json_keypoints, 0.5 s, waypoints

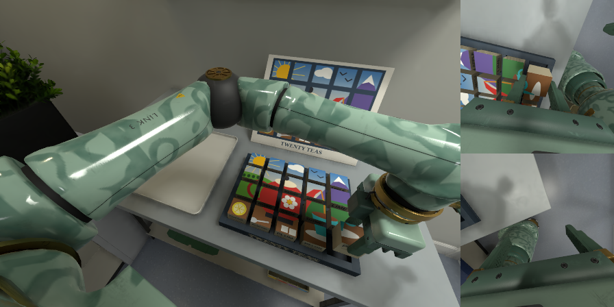R 350 -291 79, 0 0 -100, 0 -100 0, 110. L 425 -101 95, 0 0 -100, -99 -17 1, 44. Base. Head 30 45. Camera 192 40 450, 61 35 -71, 50 -87 0
{"right": {"points": [350.1, -291.5, 199.1, 349.9, -226.4, 79.2, 350.0, -356.4, 79.1]}, "left": {"points": [426.0, -101.0, 215.5, 393.6, -106.6, 95.6, 457.2, -95.9, 95.3]}, "base": [0.0, 0.0, 0.000], "head": [0.525, 0.785]}

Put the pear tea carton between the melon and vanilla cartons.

{"right": {"points": [349.9, -291.3, 199.2, 349.8, -226.3, 79.2, 349.9, -356.3, 79.1]}, "left": {"points": [426.7, -101.2, 199.9, 396.7, -106.4, 80.1, 455.5, -96.5, 79.7]}}
